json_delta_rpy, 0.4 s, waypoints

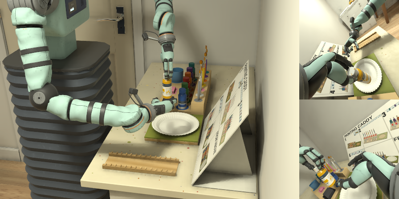R 422 -121 158, -14 97 -17, 99 14 0, 32, tips 13 8 105, 13 70 106, 5 37 62. L 406 -1 205, 0 0 -100, -39 92 0, 19, tips 13 -23 104, 20 -55 105, 5 -54 105. Base. Camera 678 -1365 780, -22 87 -44, 97 23 -3

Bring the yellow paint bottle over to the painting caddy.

{"right": {"position": {"x": -0.2, "y": 0.0, "z": 0.3}, "rotation": {"roll": -0.1, "pitch": 0.0, "yaw": 0.0}, "grip": 0.41, "thumb": {"thumb_x": 0.1, "thumb_y": -0.8, "thumb_z": -0.1}, "index": {"index_x": 0.0, "index_y": 0.2, "index_z": 0.0}, "middle": {"middle_x": 0.0, "middle_y": 0.0, "middle_z": 0.1}}, "left": {"position": {"x": -0.2, "y": 0.0, "z": 0.5}, "grip": 0.06, "thumb": {"thumb_x": 0.5, "thumb_y": -15.1, "thumb_z": -4.1}, "index": {"index_x": -1.0, "index_y": 6.9, "index_z": -1.9}, "middle": {"middle_x": -0.2, "middle_y": 8.1, "middle_z": -3.1}}, "base": {"forward": -2.7, "left": 9.9, "turn_left": 2.8}}
